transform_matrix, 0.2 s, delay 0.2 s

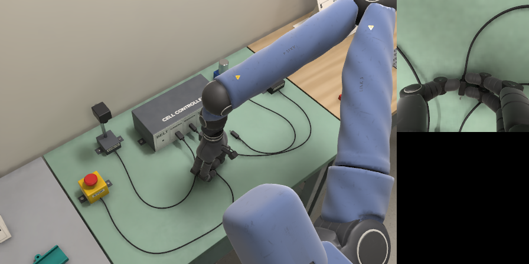R 540 -238 2, -1 0 -100, -21 98 1, 8, tips 0 -17 158, 15 13 160, -15 15 160. Base. Camera -29 246 1147, 49 -37 -79, -61 -79 -1
matrix: -0.978 -0.207 -0.009 0.540 -0.207 0.978 0.005 -0.238 0.008 0.006 -1.000 0.002; gripper: 0.008; thumb: 0.000 -0.017 0.158; index: 0.015 0.013 0.160; middle: -0.015 0.015 0.160
base: 0.000 0.000 0.000

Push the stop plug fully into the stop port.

matrix: -0.979 -0.206 -0.010 0.541 -0.206 0.979 0.004 -0.239 0.009 0.006 -1.000 0.008; gripper: 0.000; thumb: 0.000 -0.007 0.153; index: 0.015 0.006 0.156; middle: -0.015 0.007 0.156
